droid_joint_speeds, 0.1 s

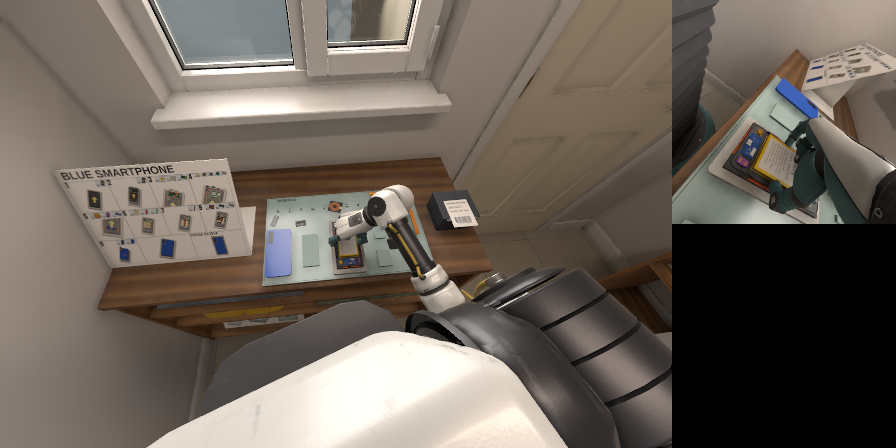R joints -2 19 113 54 -89 -60, 365 -202 42, 3 3 -100, 30 95 4, 36, tips 15 12 115, 15 81 118, 6 44 67, -10 41 60, -21 40 55. Torso joints 380. Base. Camera 62 -31 708, 49 -21 -85, -39 -92 0

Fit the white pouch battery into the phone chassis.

[-0.01, 0.07, 0.11, 0.06, -0.04, 0.10, 0.56, 0.000, 0.000, 0.000, 0.000, 0.000, 0.000, 0.000, 0.000, 0.000, 0.000, 0.000, 0.000, 0.000, 0.000, 0.000, 0.000, 0.000, 0.000, 0.00]
